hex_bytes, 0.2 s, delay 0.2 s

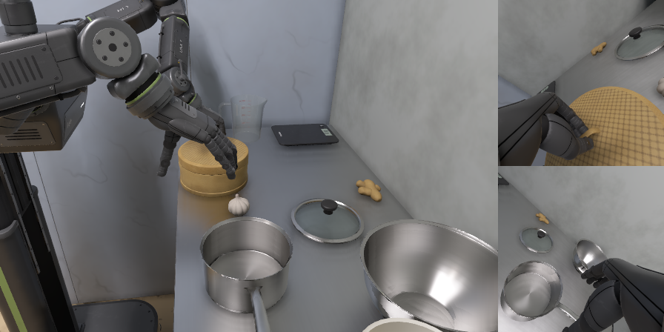R -74 273 478, 0 100 0, 99 0 15, 81, tips 13 -10 103, 18 89 104, 3 90 105, -11 90 102, -24 88 86. L -91 454 935, 3 100 -3, -95 2 -32, 6, tips 13 -30 105, 14 -48 106, 3 -48 106, -11 -42 103, -23 -43 92. Camera 570, 1 49 87, 100 -2 0

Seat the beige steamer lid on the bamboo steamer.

8008008008008008000008008008008008008008008008008008008008008008008027FC7FD800800800BC87FF8298018097D27FF8007C6806800793801800797800
